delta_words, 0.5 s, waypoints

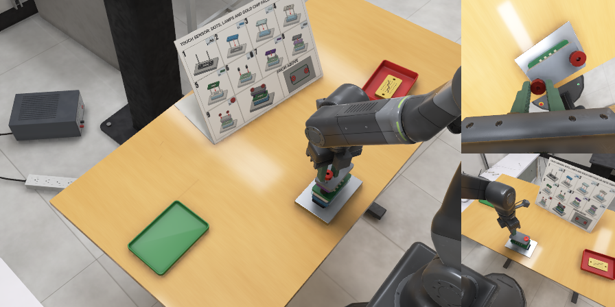R 223 950 658, 0 100 0, 94 0 35, 24. Base. Camera 1863, 0 80 60, 100 0 0

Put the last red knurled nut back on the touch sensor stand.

R down 2 tipaway 0 close 4 B500500500
